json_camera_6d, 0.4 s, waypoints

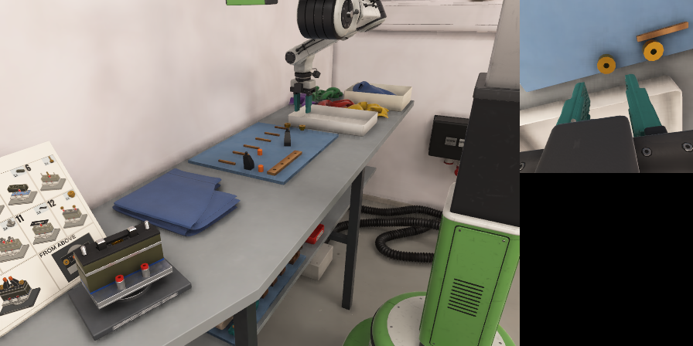R 180 -270 1604, 3 90 42, -81 -22 54, 42. Base. Camera 1397, -3 -91 -42
{"arm": {"position": [0.180, -0.270, 1.604], "rotation": [-0.585, 0.363, -0.725, -0.810, -0.224, 0.542], "gripper": 0.042}, "base": [0.000, 0.000, 0.000]}

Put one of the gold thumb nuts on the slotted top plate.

{"arm": {"position": [0.182, -0.200, 1.637], "rotation": [-0.669, 0.336, -0.664, -0.743, -0.260, 0.617], "gripper": 0.042}, "base": [0.000, 0.000, 0.000]}
